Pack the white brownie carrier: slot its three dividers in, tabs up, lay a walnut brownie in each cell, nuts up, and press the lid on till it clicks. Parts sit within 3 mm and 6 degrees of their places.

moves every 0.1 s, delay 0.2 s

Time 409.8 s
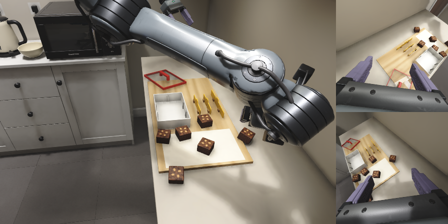C537 R558588356521566572594505468094e477532371 L520587526556568453436500424094e413507554

hold
R500500499
R500501495498500499500
R499502488495499498500
R498504480492499497500
R497505473489498496500
R496505466486496496500
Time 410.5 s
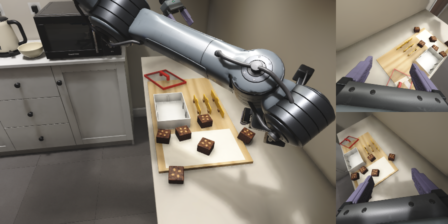C537 R558589353522569569595502468094e476533369 L520587526556568453436500424094e413507554

R496504460483495495500
R496502455481494493500
R495500451478492493500
R495497449475490493500
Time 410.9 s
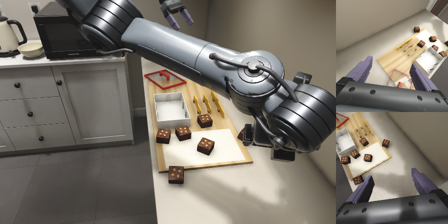C537 R556591339523580555596490474094e474536365 L520587526556568453436500424094e413507554

R495493449472487493500
R496490452471484493500
R497486457470480494500
R498483464468477495500e476512472
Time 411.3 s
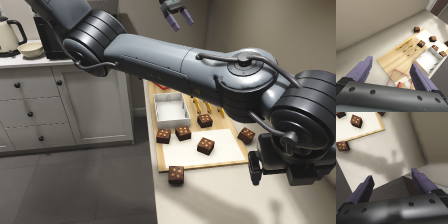C537 R553589314526594521596473501094e464544353 L520587526556568453436500424094e413507554

R500482474467473496500
R501483486467469497500
R503484498467465498500
R508485511466460500500e471502467
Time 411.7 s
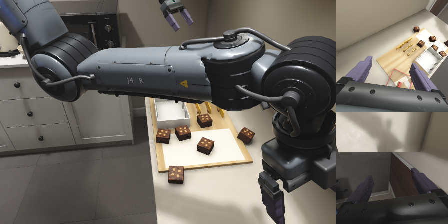C537 R553582301531594489587477544094e455548343 L520587526556568453436500424094e413507554

R517484522463453500500e477497466
R525484530461447500500e483492465
R526485536459445501500e490489466
R524488541459446501500e494487468
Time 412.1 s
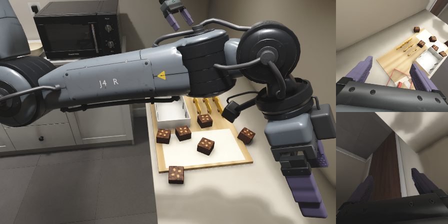C537 R557575305548581465542514590094e442549328 L520587526556568453436500424094e413507554

R521493545459448500500e498485470
R517497545459449499500e501482471
R512500543459451499500e504479472
R507504539459452498500e506477472
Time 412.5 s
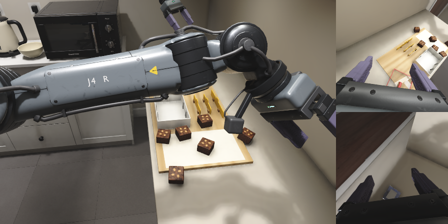C537 R567570322575560471470569565094e440543313 L520587526556568453436500424094e413507554

R500509535460454497500e506476473
R492514530461456496500e506475475
R485519524463457496500e505474476
R479523517465458496500e504474477
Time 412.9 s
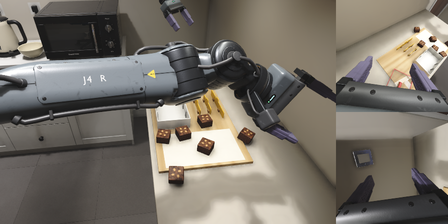C537 R569573342588548503455584470094e442530298 L520587526556568453436500424094e413507554

R473526510468460496500e503474478
R467528503471463496500e502473480
R464527497474465496500e500473482
R461526492477466496500e499475484
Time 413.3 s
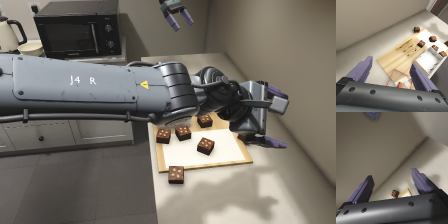C537 R558585349580552531498553415094e443519288 L520587526556568453436500424094e413507554

R460525487480468497500e499475485
R460522483483471497500e498477487
R460518482486474498500e497479489
R461516481488476498500e497480490
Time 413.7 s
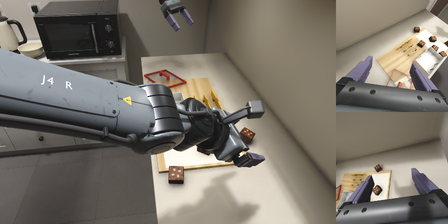C537 R542595346565561546540524412094e443510283 L520587526556568453436500424094e413507554

R464513480491479498500e498483492
R467510481493482499500
R470507482494484499500
R474506484495487499500
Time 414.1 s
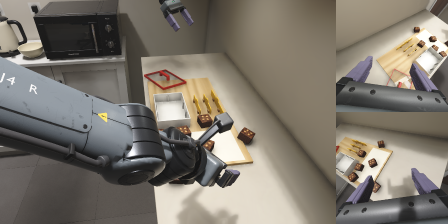C537 R525603338548568555571507430094e441501278 L520587526556568453436500424094e413507554

R479504487496490500500
R484503490497492500500
R490501493499494500500
R494501496
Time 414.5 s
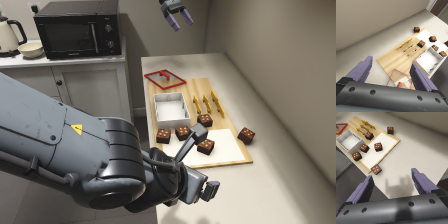C537 R513605331537572558584501446094e439496276 L520587526556568453436500424094e413507554

R498501499500499500500
hold
R500500500
hold
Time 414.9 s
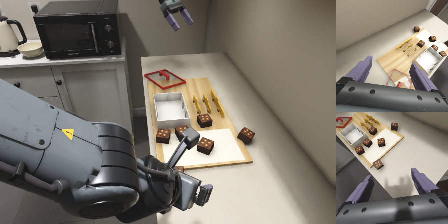C537 R510606329534573559587500450094e439495276 L520587526556568453436500424094e413507554

hold
B502506504
B506516511
B511527519
B514537526
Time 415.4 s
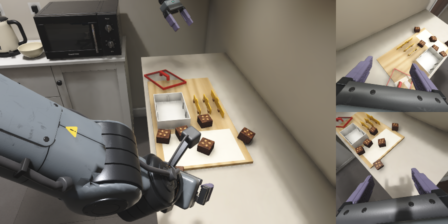C537 R511606330533573560587500451094e440495277 L519587528556568453436500423094e413507555

B517546532
B519553537
B520557540
R500500501 B521559541
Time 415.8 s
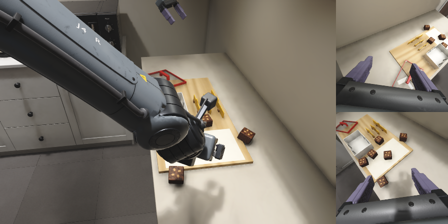C537 R522606359528573562591500459094e454495296 L513587557560568458443500418094e405507572

B521559541
B520557539
B519552537
B517545532
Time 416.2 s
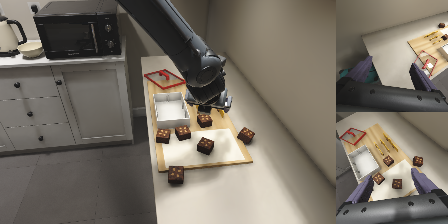C537 R533606403520573566596500471094e473495331 L499587598565568466454500411094e391507598

B514537526
B510528520
B506517513
B502507505
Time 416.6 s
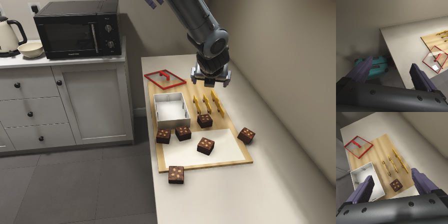C537 R538606438513573567598500481094e487495365 L485587628568568473463500407094e374507621

hold
hold
hold
hold
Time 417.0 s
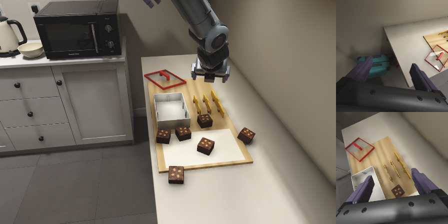C537 R538606440513573567598500481094e488495367 L483587630568568473464500407094e373507622

hold
hold
R500502500 L500502500
R500509500e500509500 L500509500e500509500
R500517500e500517500 L500517500e500518500
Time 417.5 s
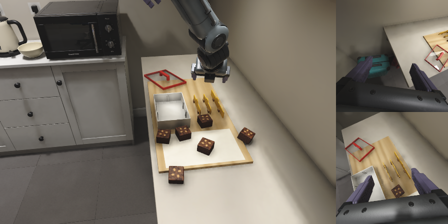C537 R538606440513573567598500481094e488495367 L483587630568568474464500407094e373507622

R499523500e500522500 L500523499e501522500
R500524500e500524501 L500524500e501522499
R500522500e500522501 L500522500e501521499
R500519500e500519500 L500519500e500519500
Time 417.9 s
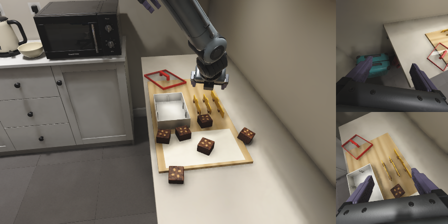C537 R538614440513573567598500482094e488502367 L484596630568568474464500407094e373513622

R501513500e500515498 L500513500e498516501
L500506500e498509501
R500500500 L500501500
hold
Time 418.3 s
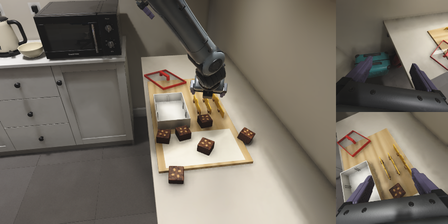C537 R538622440513573567598500481094e488510367 L483603630568568474464500407094e373522622

hold
hold
R505505506500497500460
R511510513500494500460
R516513520500492500460
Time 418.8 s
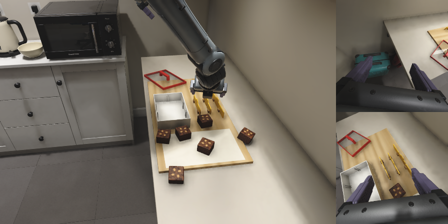C537 R538621440513573567598500481094e488510367 L483603630568568474464500407094e373522622

R518516523500490500500
R521518526500488500500
R521519526499488500460
R519519523499490500460
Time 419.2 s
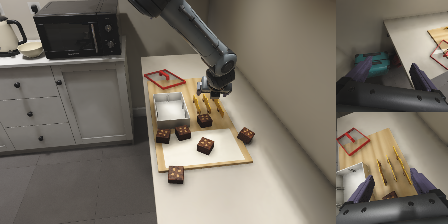C537 R544627448504573569600500494083e493521375 L483603630568568474464500407094e373522622

R514518517500492500472
R509515511500494500500
R506511507499497499500
R504506503499499499500
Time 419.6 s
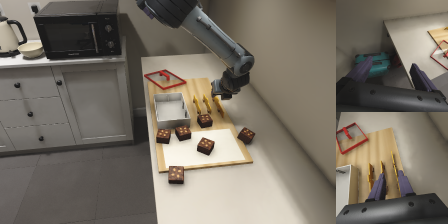C537 R553635458493573568600500510026e503531394 L483603630568568474464500407094e373522622

hold
hold
hold
R499506504e503500504
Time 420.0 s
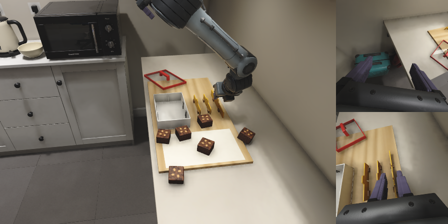C537 R554638460492573568599500513026e506533399 L483603630568568474464500407094e373522622

R499512507e505502511
R498513509e504506513
R499513508500500500500e503506514
R499512506e502506513
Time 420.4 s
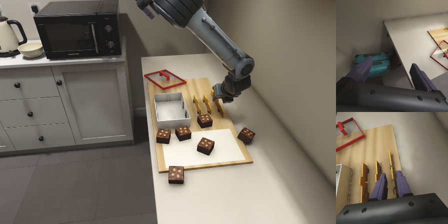C537 R554642462491573568599500513026e507533402 L483603630568568474464500407094e373522622

R499509505e501507509
hold
hold
hold
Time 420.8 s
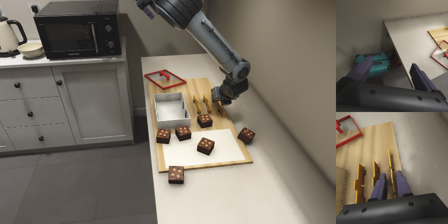C537 R553646465491573568599500513026e507536407 L483603630568568474464500407094e373523622

R500500500500500500474
hold
hold
hold
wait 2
